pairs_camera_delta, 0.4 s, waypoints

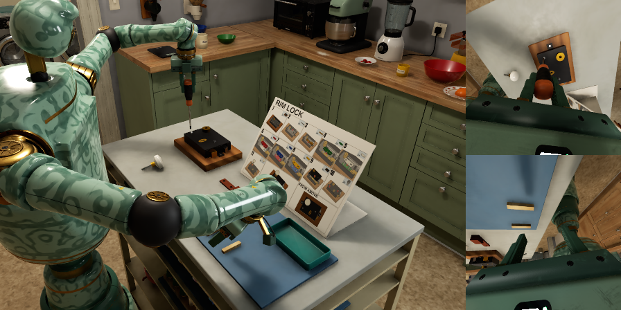R -28 202 1015, -50 54 68, -51 45 -73, 70. L -166 -247 1457, -1 86 51, 100 -4 7, 28. Base. Camera 797, 0 -86 -52

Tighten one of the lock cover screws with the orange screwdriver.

R: position x=+0 y=+0 z=+0 | L: position x=+0 y=+1 z=+1 rotation rx=+0.0 ry=-0.1 rz=+0.2 grip=-28 | base forward=+0 left=+0 turn_left=-0.1
